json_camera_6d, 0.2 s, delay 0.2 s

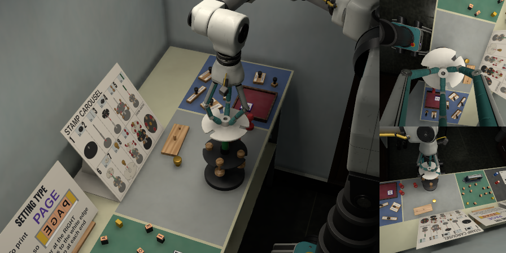R 99 -21 1302, 2 71 71, -76 -45 47, 21, tips 0 -16 198, 16 9 199, -14 8 199. Base. Camera 1140, -4 -71 -70
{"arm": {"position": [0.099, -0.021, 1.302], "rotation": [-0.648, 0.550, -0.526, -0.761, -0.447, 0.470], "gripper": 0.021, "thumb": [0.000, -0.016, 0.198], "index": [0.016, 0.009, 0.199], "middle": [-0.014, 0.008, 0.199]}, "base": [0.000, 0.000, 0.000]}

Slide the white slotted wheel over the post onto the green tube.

{"arm": {"position": [0.100, -0.013, 1.310], "rotation": [-0.648, 0.550, -0.526, -0.761, -0.447, 0.470], "gripper": 0.006, "thumb": [0.000, -0.005, 0.195], "index": [-0.001, 0.000, 0.193], "middle": [0.002, 0.001, 0.193]}, "base": [0.000, 0.000, 0.000]}
